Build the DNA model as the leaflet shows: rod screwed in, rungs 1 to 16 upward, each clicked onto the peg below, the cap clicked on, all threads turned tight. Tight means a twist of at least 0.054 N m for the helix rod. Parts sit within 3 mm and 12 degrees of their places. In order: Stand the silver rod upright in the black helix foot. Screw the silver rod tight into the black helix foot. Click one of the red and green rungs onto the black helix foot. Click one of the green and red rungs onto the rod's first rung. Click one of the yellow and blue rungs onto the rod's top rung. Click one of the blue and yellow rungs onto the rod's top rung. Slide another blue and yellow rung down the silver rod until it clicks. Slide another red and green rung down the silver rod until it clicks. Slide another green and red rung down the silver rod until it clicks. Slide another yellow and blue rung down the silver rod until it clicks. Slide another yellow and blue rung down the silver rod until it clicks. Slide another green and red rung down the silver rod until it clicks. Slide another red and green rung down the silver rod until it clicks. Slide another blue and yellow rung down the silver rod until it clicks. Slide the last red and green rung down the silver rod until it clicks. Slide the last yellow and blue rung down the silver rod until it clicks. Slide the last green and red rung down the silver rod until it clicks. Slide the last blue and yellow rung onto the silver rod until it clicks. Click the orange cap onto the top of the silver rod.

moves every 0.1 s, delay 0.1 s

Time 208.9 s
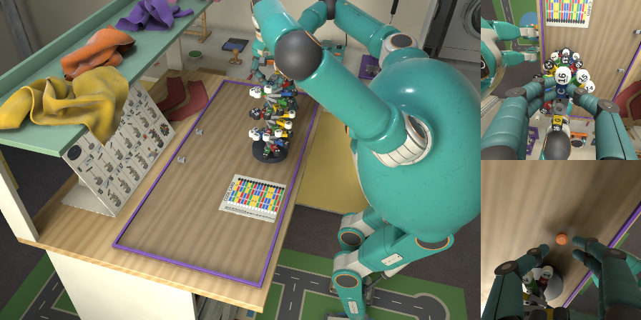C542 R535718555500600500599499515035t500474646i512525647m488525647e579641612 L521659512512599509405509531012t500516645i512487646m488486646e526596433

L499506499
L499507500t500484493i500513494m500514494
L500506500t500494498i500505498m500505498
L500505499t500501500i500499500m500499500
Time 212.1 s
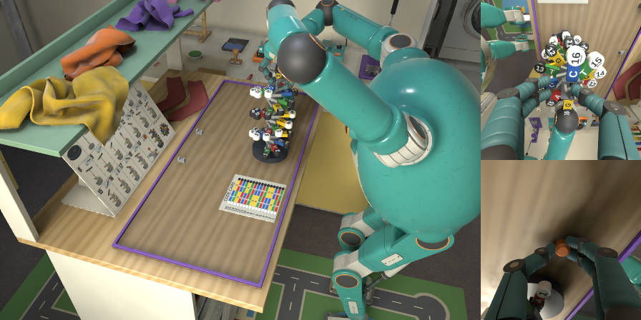C542 R536728554500600500599499515012t500485645i512515646m488515646e577646612 L528660517507597524406498535030t500524645i512477646m488478646e527596429

Rm500485494 Lt500499501
Rt500519491i500484494
R499496501t500525487i500480491m500480491 L502504499t500500502
R500492501t500526486i500479491m500479490 L500492498
R499482500t500527485i500478490m500478489 L498488495t500499502
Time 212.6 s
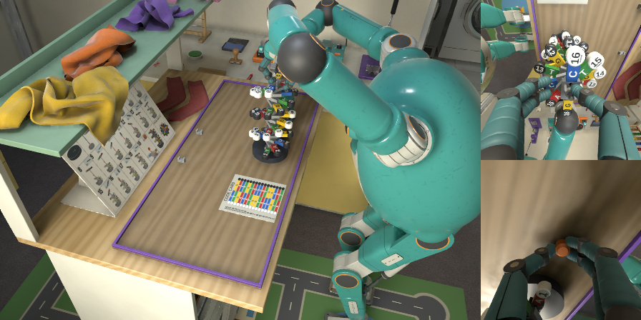C542 R536728554501600500599499515012t500485645i512514646m488515646e577646612 L528661517507597524406498535029t500524644i512477646m488478646e527596429

R499470499m500477489 L495489491499500499500t500499500
R497458498e505476499 L488494477498500500500e495508483
R496449498t500528484i500477489e505473498 L479497463497500501500t500500499
R494442497m500476489e504473496 L474504454496500501500
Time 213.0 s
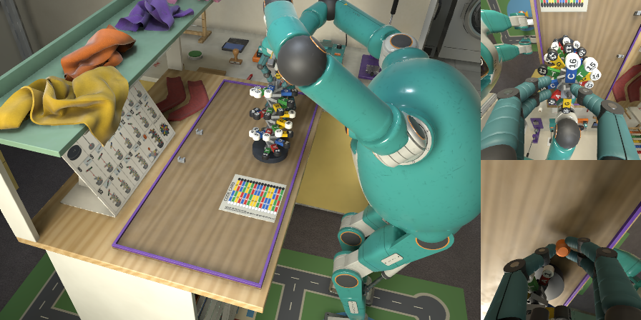C542 R535715554500600500599500515011t500486645i512514646m488514646e579639612 L525656512508597521406500535029t500523646i512477646m488478646e527597425

R494439497e502474494 L473512450496501501500
R494439496e501473491 L475521451
R494440495e500474490 L476530452498500500500
R493438492 L476534452
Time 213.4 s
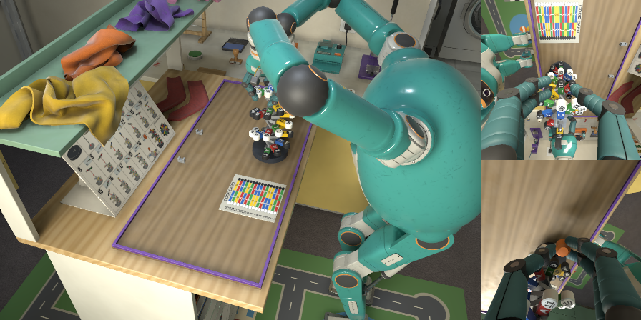C542 R532688553500600500599500515011t500486645i512514646m488515646e581627610 L513661491507598517407500536029t500523645i512477646m488478646e526603408

R493439489500499499500 L477535453
R493444483500500498500 L478536454
R493452477e485475473 L478536455499500501500
R492465465501500499500 L477537455498500501500
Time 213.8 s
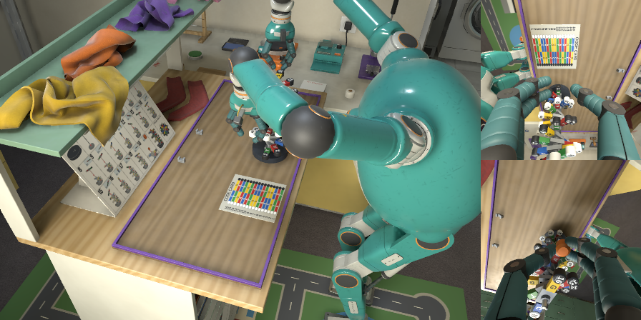C542 R529665549501600500599499516011t500486645i512514646m488515646e577617603 L504675472507599516407501536029t500523645i512477646m488478646e528614392

R491480453 L477537456497500501500
R491494451500500499500 L477538457497500502500e507514484
R492502457 L478536459497500502500
R495506472 L483528467497500501500
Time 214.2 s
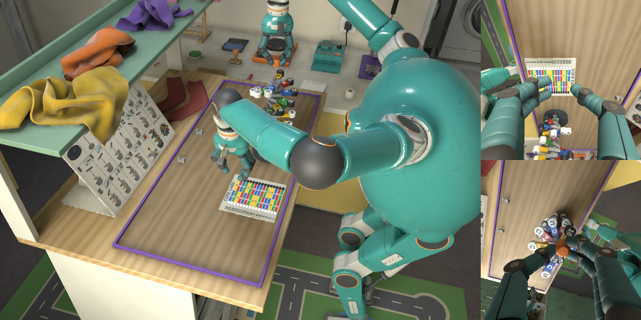C542 R526651532503600501599497515011t500486645i512514646m488515646e567610588 L494691452505599513407500536029t500523645i512477646m488478646e532622382

R498507487 L489520477498500501500
L494510489
R500502500
L500500500
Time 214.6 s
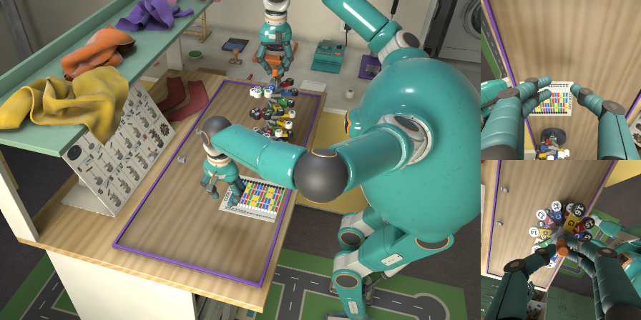C542 R524654522503600501599497515011t500486645i512514646m488515646e563610582 L487703439503599510407500536029t500523645i512477646m488478646e533626379

hold
hold
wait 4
R500503500500500499500
R500505500500500498500
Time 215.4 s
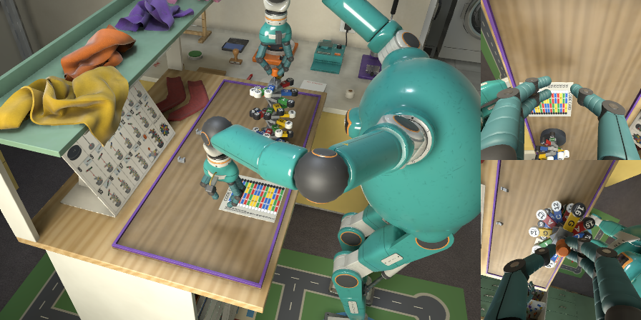C542 R524654522503600501599497515011t500486645i512514646m488515646e563611582 L487703439503600509407499536029t500523645i512477646m488478646e533626379

R500505500e501499500
R500505500
R500505500
R500505500
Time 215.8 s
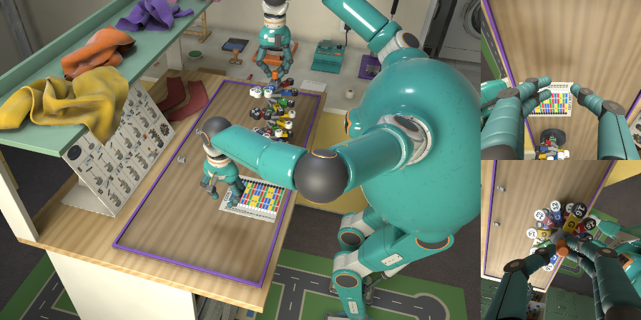C542 R524656522504600501599495515011t500486645i512514646m488515646e563611582 L487703439503600509407499536029t500523645i512477646m488478646e533626379

Rm500475488
hold
hold
R500503500
R500506501
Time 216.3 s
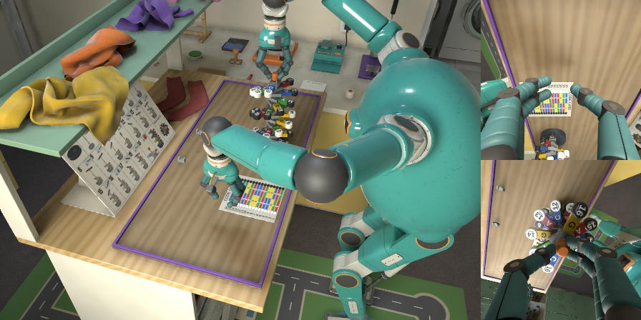C542 R524657522504600501599495515011t500486645i512514646m488515646e563611582 L487703439503600509407499536029t500523645i512477646m488478646e533626379

R500507501
R500509500
R500511500
R500513501
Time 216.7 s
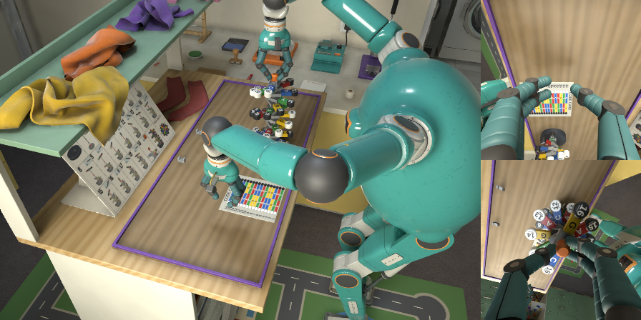C542 R524658522504600500599496515011t500486644i512514646m488515646e563612583 L487703439503600509407499536029t500523645i512477646m488478646e533626379

Rt500528484m500477489
hold
hold
R500506501t500521489i500483493m500483493
R500502501t500507497i500494498m500494498
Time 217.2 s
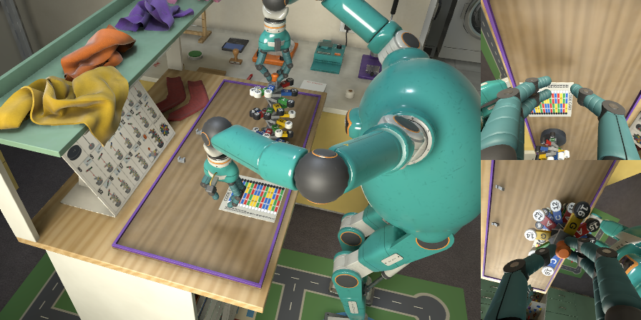C542 R524659522504600500599496515009t500487644i512513645m488514645e563613583 L487703439503600509407499536029t500523645i512477646m488478646e533626379

R500502501t500499500i500501500m500501500
R500502500t500498500i500502500m500501500
Rt500498500i500503500m500502500
R500500501t500497500i500504500m500503500
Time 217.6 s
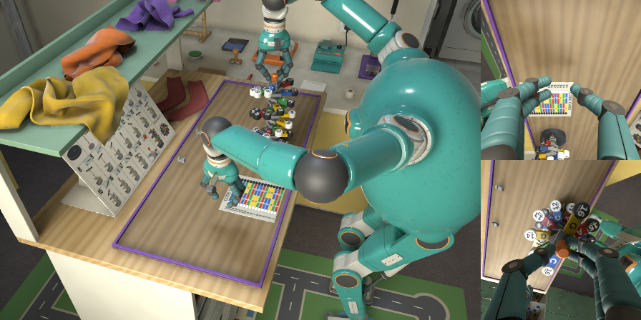C542 R524659522504600500599496515014t500484644i512515646m488516646e562613583 L487703439503600509407499536029t500523645i512477646m488478646e533626379

R500494501t500491500i500509500m500509500
R501488502t500491501i500508501m500510501
R502483507m500507501
R502481515m500502501e510492507
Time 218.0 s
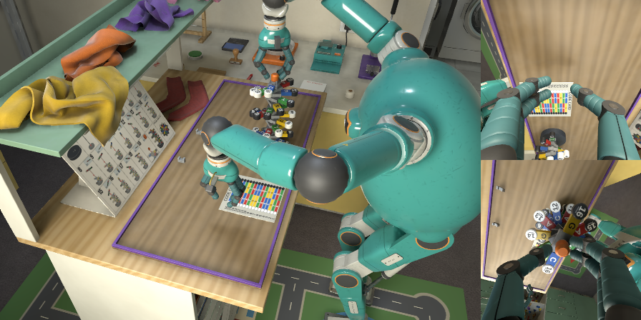C542 R524657522505600501599495515026t500478644i512521646m488522646e563612583 L487703439503600509407499536029t500523645i512477646m488478646e533626379

R504486527e515495516
R506494537m500499500e518503526
R506499542e519506528
R506499543e521505527
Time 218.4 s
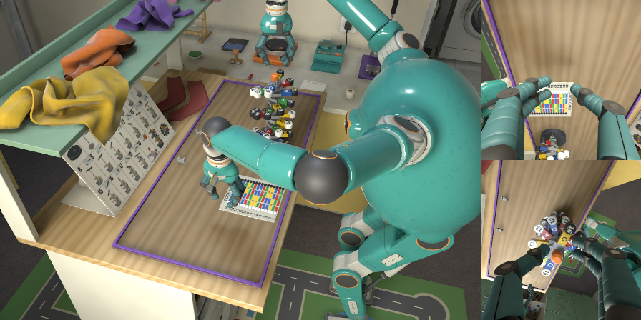C542 R525651531504600500599496515034t500474645i512525646m488526647e569611590 L487703439503600509407499536029t500523645i512477646m488478646e533626379

R507501542e521506525
R506501537e519506521
R504500529
R503499518
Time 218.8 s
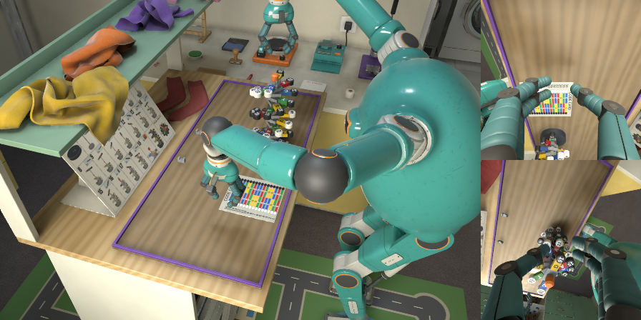C542 R529651551505600500599496515034t500474645i512525646m488525647e578613601 L487703439503600509407499536029t500523645i512477646m488478646e533626379

R501500508
R500501502
hold
R500500500
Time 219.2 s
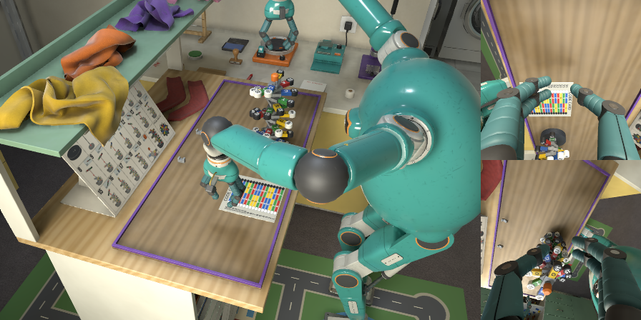C542 R529651556505600500599495515034t500474645i512525646m488525647e581614603 L487703439503600509407499536029t500523645i512477646m488478646e533626379

hold
hold
hold
hold
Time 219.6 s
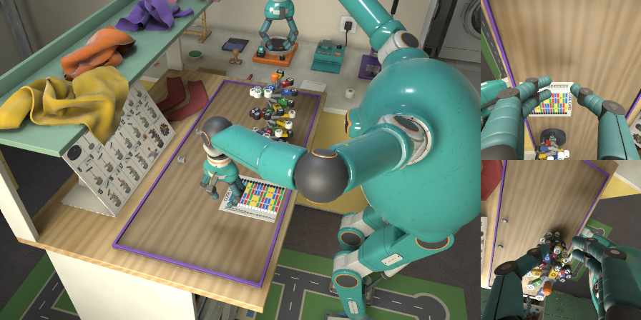C542 R529651556505600501599495515034t500474645i512525646m488525647e581614603 L487703439503600509407499536029t500523645i512477646m488478646e533626379

hold
hold
hold
hold
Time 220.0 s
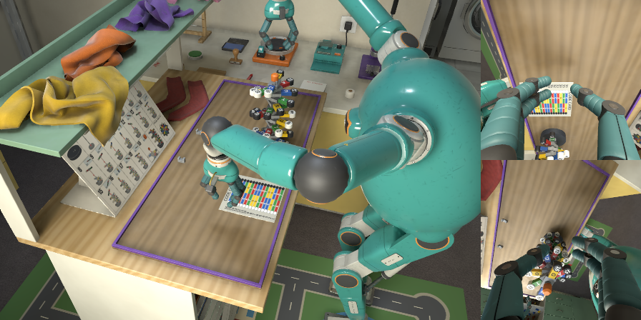C542 R529651556505600501599495515034t500474645i512525646m488525647e581614603 L487703439503600509407499536029t500523645i512477646m488478646e533626379

done
